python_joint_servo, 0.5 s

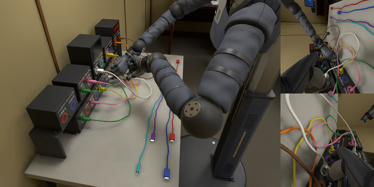R joints 49 35 -87 80 38 -8 -41, 595 -79 52, 75 4 -66, -7 100 -2, 6, tips 17 32 123, 15 61 125, 7 45 63, -10 43 56, -22 42 51. L joints 32 52 -67 126 17 -36 -24, 463 91 180, 76 -1 -66, 0 100 -1, 18, tips 15 -24 124, 16 -70 126, 6 -44 74, -10 -40 66, -21 -39 59. Torso joints 799. Base. Camera 266 829 673, 15 -78 -61, -98 -18 0
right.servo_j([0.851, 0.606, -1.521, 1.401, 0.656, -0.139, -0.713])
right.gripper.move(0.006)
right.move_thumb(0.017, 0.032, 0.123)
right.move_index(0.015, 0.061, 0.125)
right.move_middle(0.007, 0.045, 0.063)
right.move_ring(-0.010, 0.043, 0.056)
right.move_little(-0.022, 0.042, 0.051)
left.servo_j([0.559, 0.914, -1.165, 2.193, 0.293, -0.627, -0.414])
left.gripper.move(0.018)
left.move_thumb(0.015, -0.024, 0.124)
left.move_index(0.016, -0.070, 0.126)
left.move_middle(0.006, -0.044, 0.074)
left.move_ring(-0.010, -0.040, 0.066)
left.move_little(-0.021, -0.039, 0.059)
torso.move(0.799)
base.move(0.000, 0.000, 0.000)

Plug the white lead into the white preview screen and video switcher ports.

right.servo_j([0.848, 0.606, -1.523, 1.388, 0.661, -0.107, -0.713])
right.gripper.move(0.000)
right.move_thumb(0.013, 0.040, 0.121)
right.move_index(0.017, 0.052, 0.123)
right.move_middle(0.007, 0.045, 0.064)
right.move_little(-0.022, 0.042, 0.052)
left.servo_j([0.561, 0.913, -1.166, 2.190, 0.296, -0.625, -0.415])
left.move_index(0.015, -0.070, 0.126)
